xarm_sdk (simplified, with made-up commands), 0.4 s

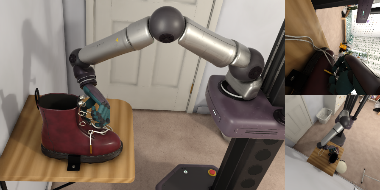R 574 115 94, 27 71 -65, -96 26 -12, 4, tips 18 33 105, 18 61 108, 6 44 74, -10 40 66, -22 39 60. Base. Camera 506 815 748, -10 -80 -59, -99 5 11
arm.set_servo_cartesian([573.7, 114.6, 93.7, -170.0, 48.4, -97.9])
arm.set_gripper_position(40)
arm.move_thumb(17.7, 32.9, 105.4)
arm.move_index(18.4, 61.2, 107.6)
arm.move_middle(6.5, 43.5, 74.0)
arm.move_ring(-9.8, 40.2, 65.8)
arm.move_little(-21.6, 39.4, 59.7)
base.move(0.0, 0.0, 0.0)

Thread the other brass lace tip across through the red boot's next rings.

arm.set_servo_cartesian([572.7, 116.4, 93.0, -170.1, 48.9, -97.5])
arm.set_gripper_position(0)
arm.move_thumb(17.7, 37.0, 106.5)
arm.move_index(19.3, 52.9, 107.8)
arm.move_middle(6.5, 43.5, 74.1)
arm.move_ring(-9.9, 40.4, 65.4)
arm.move_little(-21.2, 39.5, 59.5)
base.move(-0.1, 0.2, 0.0)
